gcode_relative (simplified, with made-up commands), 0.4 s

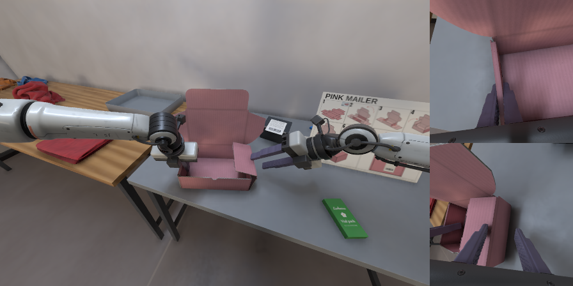R 506 -162 857, 38 61 -70, -3 -74 -67, 56. L 516 115 809, 35 -1 -94, -4 -100 0, 9. Base. Head 0 40. Camera 154 0 1237, 77 0 -64, 0 -100 0

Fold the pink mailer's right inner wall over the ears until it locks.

T1 G91 G1 X1.7 Y44.8 Z10.6 A-13.6 B0.9 C0.1 S55.6
T2 G91 G1 X0.0 Y0.0 Z0.0 A0.0 B0.0 C0.0 S0.0
M100 (base) 0.1 0.2 0.0
